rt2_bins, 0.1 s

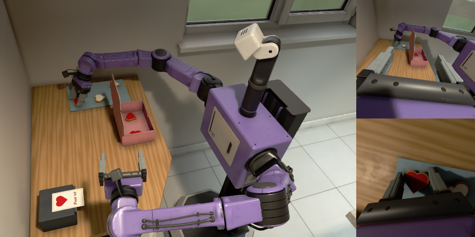R 625 -541 28, 40 14 -91, 35 -94 0, 56. L 542 94 314, -19 -98 -7, -98 19 0, 94. Base. Camera 648 608 971, -34 -65 -68, -92 37 11

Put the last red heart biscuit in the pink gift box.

0 127 128 139 128 128 128 111 128 128 128 128 128 128 0 128 128 128
